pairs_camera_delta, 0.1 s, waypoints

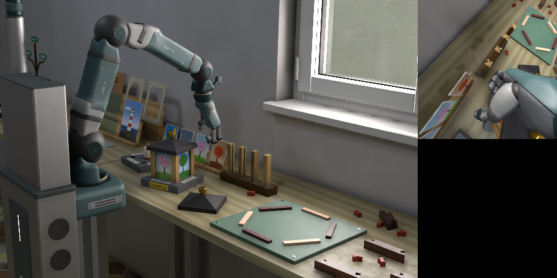R -12 -17 2173, -26 61 75, 48 75 -45, 39, tips 15 16 124, 23 69 98, 5 71 103. Base. Camera 710, 1 -96 -26

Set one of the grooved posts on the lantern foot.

position x=+61 y=-2 z=-37 rotation rx=+0.2 ry=+33.7 rz=+13.1 grip=-1 thumb thumb_x=+0 thumb_y=+0 thumb_z=+0 index index_x=+0 index_y=+1 index_z=+0 middle middle_x=+0 middle_y=+1 middle_z=+0 | base forward=+0 left=+0 turn_left=+0.0
